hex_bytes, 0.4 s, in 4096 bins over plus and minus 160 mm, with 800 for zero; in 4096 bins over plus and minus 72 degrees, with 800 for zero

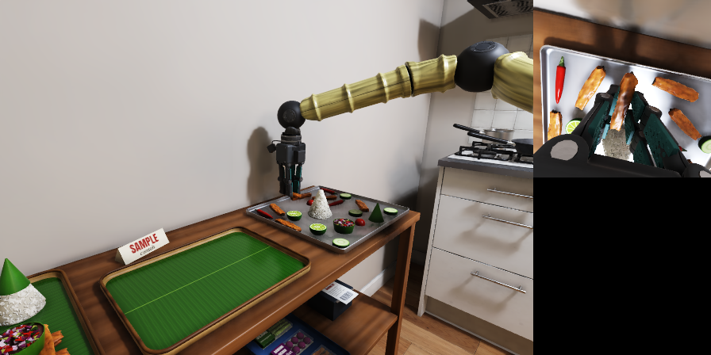R 74 279 904, 0 100 0, 79 0 62, 21. Camera 1195, 0 26 97, 100 0 0

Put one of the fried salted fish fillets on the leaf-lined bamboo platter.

7E77B87C58037FE7B9D5C
